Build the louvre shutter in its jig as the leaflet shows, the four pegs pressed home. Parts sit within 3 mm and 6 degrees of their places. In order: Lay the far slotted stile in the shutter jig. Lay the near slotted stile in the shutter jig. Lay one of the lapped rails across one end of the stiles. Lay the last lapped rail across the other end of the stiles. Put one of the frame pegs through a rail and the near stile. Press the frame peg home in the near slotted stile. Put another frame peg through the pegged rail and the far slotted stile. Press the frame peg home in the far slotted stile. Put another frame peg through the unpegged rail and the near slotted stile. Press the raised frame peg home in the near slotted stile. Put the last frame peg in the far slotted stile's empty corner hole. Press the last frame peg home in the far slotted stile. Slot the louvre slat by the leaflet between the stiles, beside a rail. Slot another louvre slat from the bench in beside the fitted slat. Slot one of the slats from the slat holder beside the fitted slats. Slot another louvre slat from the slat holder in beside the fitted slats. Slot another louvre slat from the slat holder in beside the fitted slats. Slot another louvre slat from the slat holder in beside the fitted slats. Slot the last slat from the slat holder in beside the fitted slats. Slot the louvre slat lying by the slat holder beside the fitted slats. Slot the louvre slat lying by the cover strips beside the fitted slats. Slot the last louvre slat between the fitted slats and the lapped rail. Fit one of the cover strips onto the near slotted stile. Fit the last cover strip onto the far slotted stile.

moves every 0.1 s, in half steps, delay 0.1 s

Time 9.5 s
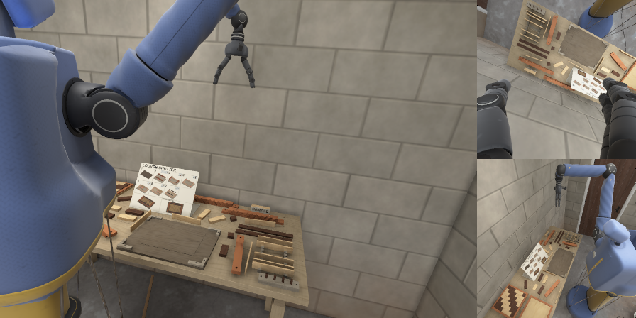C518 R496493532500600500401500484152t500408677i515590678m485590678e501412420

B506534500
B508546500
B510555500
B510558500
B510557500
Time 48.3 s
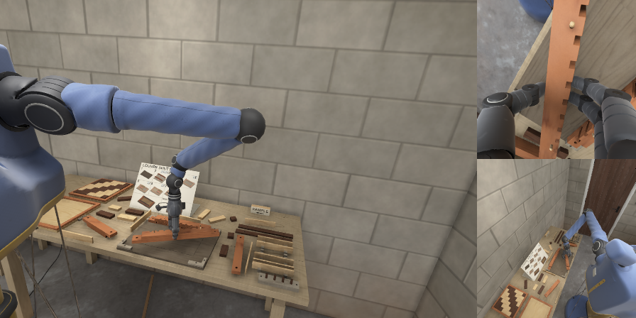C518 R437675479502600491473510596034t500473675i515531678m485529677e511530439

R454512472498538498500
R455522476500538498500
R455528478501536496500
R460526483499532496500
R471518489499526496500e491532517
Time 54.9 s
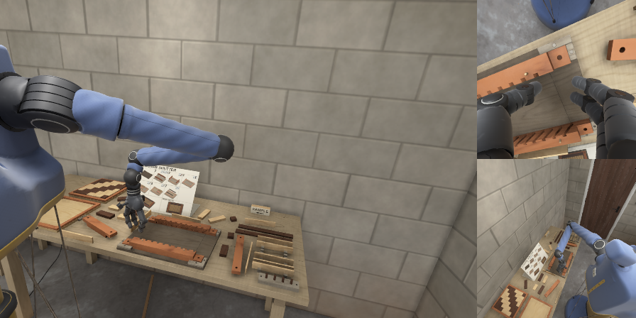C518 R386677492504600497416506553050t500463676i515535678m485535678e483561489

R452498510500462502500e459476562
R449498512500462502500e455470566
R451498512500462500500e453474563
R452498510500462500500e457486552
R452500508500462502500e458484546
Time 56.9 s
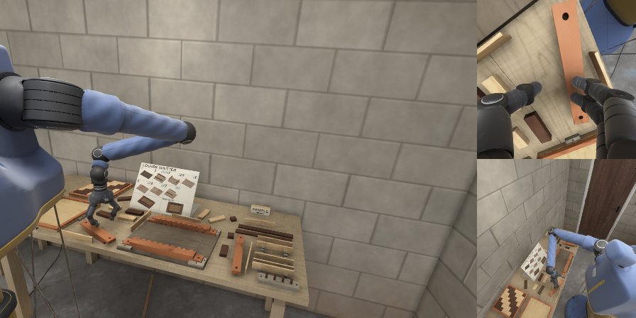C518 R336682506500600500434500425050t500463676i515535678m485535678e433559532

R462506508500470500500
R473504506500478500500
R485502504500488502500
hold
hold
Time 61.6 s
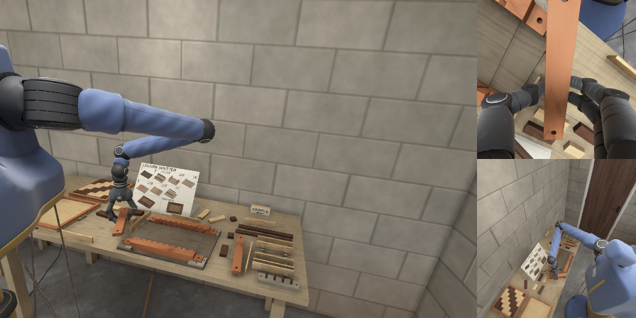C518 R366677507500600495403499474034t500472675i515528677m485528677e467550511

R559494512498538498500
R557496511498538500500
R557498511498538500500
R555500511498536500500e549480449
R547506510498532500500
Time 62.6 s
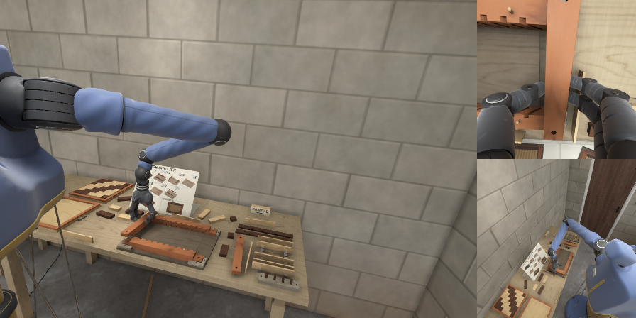C518 R387682512499600493402500520034t500472675i515528677m485528677e482548496

hold
hold
R498498498
R498502498502500502500
R500506498
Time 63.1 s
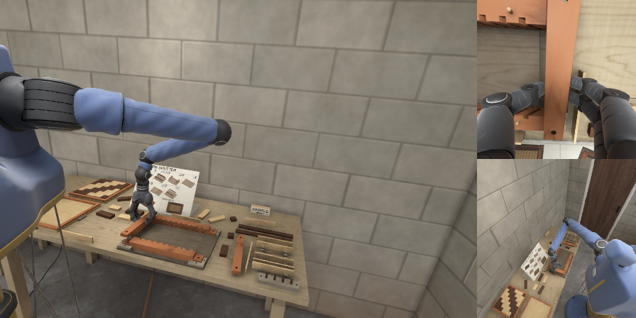C518 R387682511498600493402500521034t500472675i515528677m485528677e483548495

R503508496502498502500
R503506496
R502506500500500502500
R500504502502500502500
R500506500504500501500
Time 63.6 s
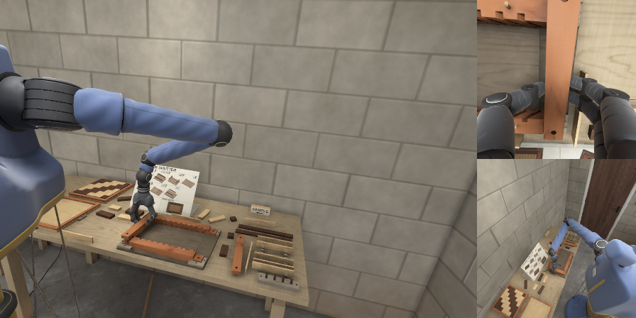C518 R388685512496600494402498520034t500472675i515528677m485528677e484549493

R499506496506500499500
R499506494506500499500
R499506494506500499500
R501506494506500499500
R501506494
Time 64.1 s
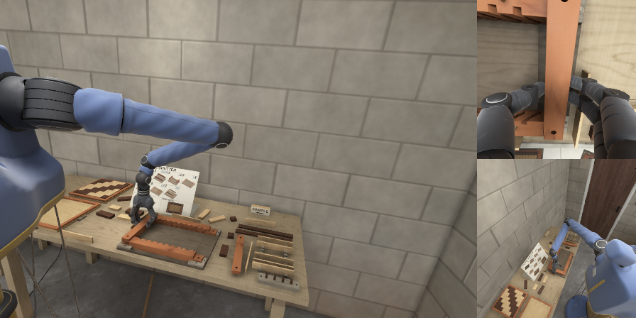C518 R388688511497600499402497520034t500472675i515528677m485528677e484550492

R501508496
Rt500525491m500478492
R499502496
hold
hold
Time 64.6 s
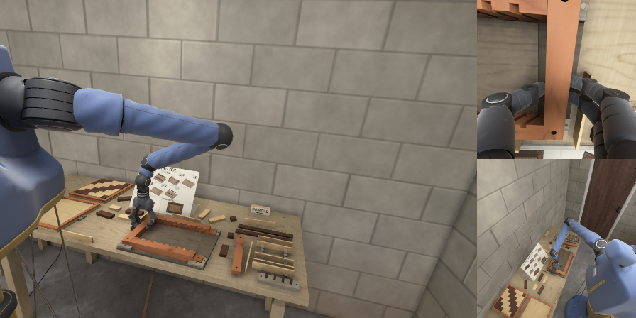C518 R388689511497600500402497520034t500472675i515528677m485528677e484551492

hold
R500502498
R500504498
hold
hold
R498496498
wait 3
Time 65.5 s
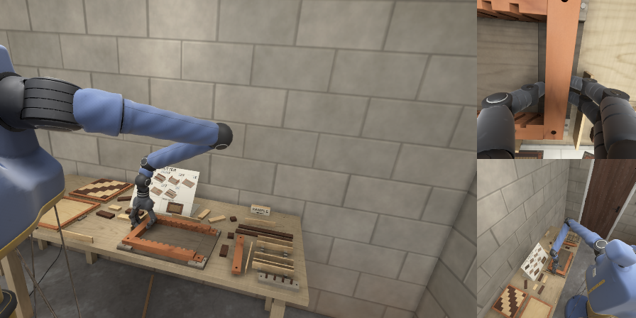C518 R388689511497600500402497520034t500472675i515528677m485528677e484551492

R498496498
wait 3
Rt500518494i500484495m500484495
Rt500505499i500495499m500495499
Rt500499500i500501500m500501500
R498498498t500498500i500502500m500502500
Rt500497500i500503500m500503500
Rt500497500i500503500m500503500
hold
Rt500498500m500502500
Rt500498500i500501500
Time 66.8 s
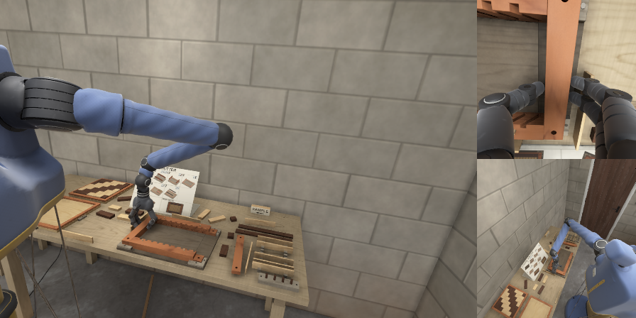C518 R388689511497600500402497520045t500466676i515533678m485533678e484551492

Rt500498500i500501500m500501500
Rt500498501
Rm500501500
hold
R498494498
R498484498
R500474498t500499500i500502500m500501500
R501462496
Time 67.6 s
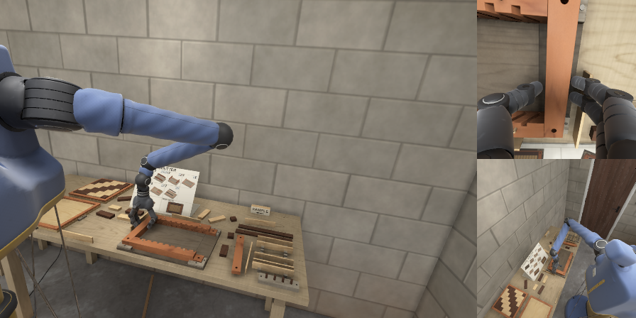C518 R388687511497600500402497520048t500464677i515534678m485534678e485550491

R511454494498500500500
R545454487
R582462479498498498500
R602472472499498496500
R606480473499498496500
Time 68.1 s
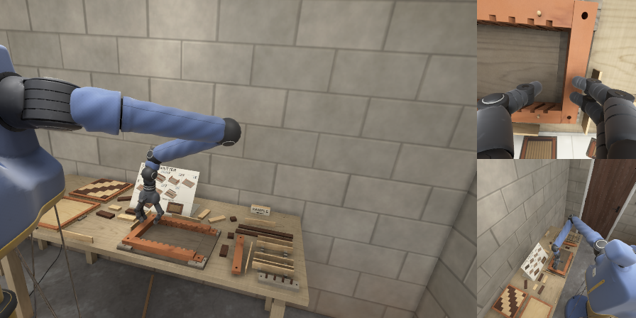C518 R403677508498600499402498519050t500463677i515536678m485535678e496542476

R604484472499498496500
R604488474499498496500
R604490474501498496500
R606492473501498496500
R606494471499498494500
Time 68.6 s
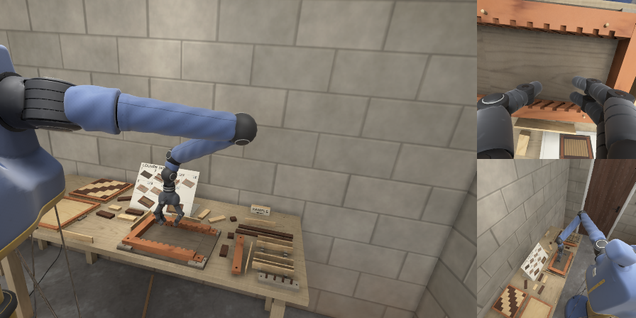C518 R432674501501600499401501517050t500463677i515536678m485535678e508533449

R606496473499496494500
R605496475
R606496473501498496500
R606498471501498496500
R606500473501498496500
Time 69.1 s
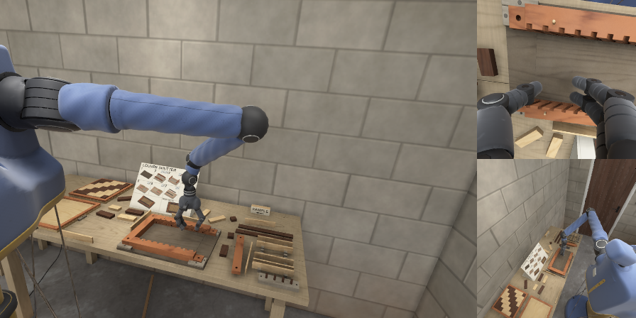C518 R460674494504600498401504514050t500463677i515536678m485535678e513525428

R606502473499498494500
R604502472e507492432
R605504475501498496500e505498434
R612506472501498496500e502494438
R610508469501498494500
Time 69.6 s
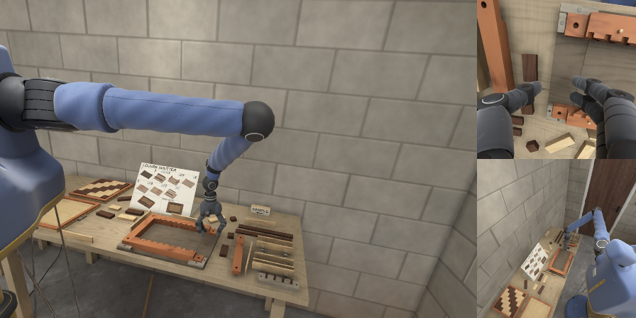C518 R489676488507600498401507512050t500463677i515536678m485535678e514521411

R604512472501496494500
R602518474
R597522475501498496500
R581522479501498494500e500502498
R555516485e500504500
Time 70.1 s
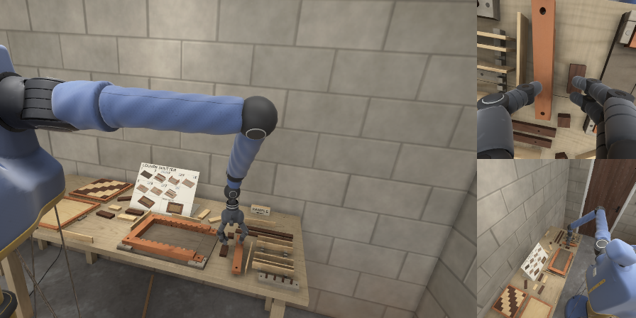C518 R515682482511599498401511510050t500463677i515536678m485535678e514518406

R526506492e501506508
R507500495e501506508
hold
hold
R496510499
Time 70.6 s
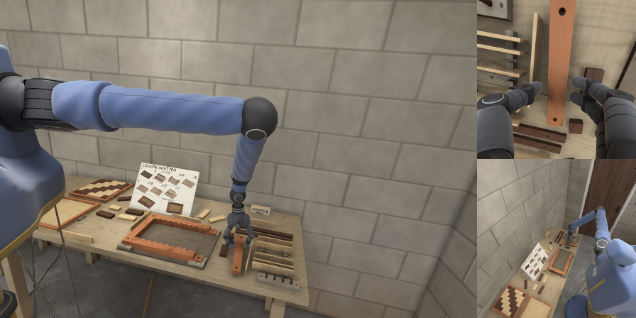C518 R519683481512599498401512510050t500463677i515536678m485535678e514519406

R498524500
R498532500
R500532500
R498526500
R498518498
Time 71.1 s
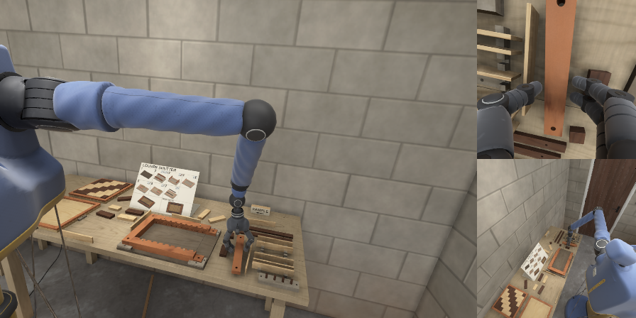C518 R519691481512599498401512509050t500463677i515536678m485535678e514521412

R499508496
hold
hold
Rt500504500i500496500m500497500
Rt500511500i500489500m500489500
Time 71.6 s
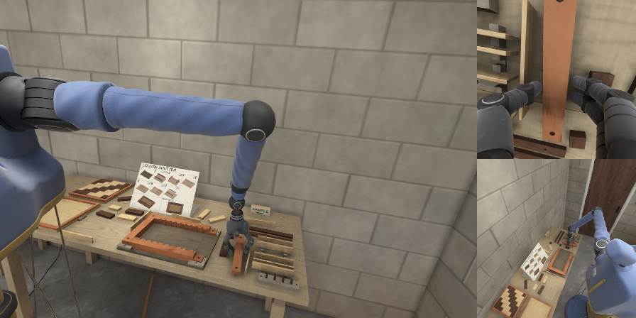C518 R519692481512599498401512510049t500464677i515535678m485535678e514521413

Rt500507498i500495499m500495499
Rt500501500i500498500m500499500
Rt500507498i500496499m500495499
Rt500519495i500486497m500486497
Rt500529489i500479493m500478493
